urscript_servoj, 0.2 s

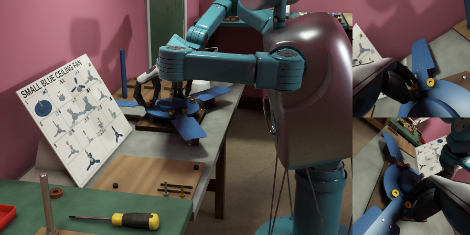R joints 140 42 -124 123 90 -32 18, 502 -87 78, 0 -1 -100, 46 89 -1, 20, tips 15 29 124, 23 64 125, 6 64 125. L joints 114 10 -94 94 57 -96 104, 608 13 78, 0 -1 -100, -93 -36 0, 17, tips 15 -31 124, 23 -63 125, 6 -63 124. Torso joints 97. Base. Camera 146 1512 616, 22 -91 -36, -97 -23 -2
servoj([2.4366, 0.7343, -2.1608, 2.1515, 1.5694, -0.5600, 0.3094]) # right
rq_move(201) # right
set_thumb([0.015, 0.029, 0.124]) # right
set_index([0.023, 0.064, 0.125]) # right
set_middle([0.006, 0.064, 0.125]) # right
servoj([1.9927, 0.1733, -1.6388, 1.6438, 1.0022, -1.6724, 1.8226]) # left
rq_move(210) # left
set_thumb([0.015, -0.031, 0.124]) # left
set_index([0.023, -0.063, 0.125]) # left
set_middle([0.006, -0.063, 0.124]) # left
set_torso([0.097])
set_base([0.000, 0.000, 0.0000])

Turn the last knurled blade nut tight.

servoj([2.2464, 0.7808, -1.9458, 2.0325, 1.8734, -0.7167, -0.2777]) # right
rq_move(202) # right
set_thumb([0.015, 0.029, 0.123]) # right
set_middle([0.006, 0.065, 0.125]) # right
servoj([1.9981, 0.0721, -1.6459, 1.5077, 1.0690, -1.8126, 2.0240]) # left
rq_move(212) # left
set_thumb([0.015, -0.032, 0.124]) # left
set_middle([0.006, -0.064, 0.125]) # left
set_torso([0.096])
set_base([0.000, 0.000, 0.0002])
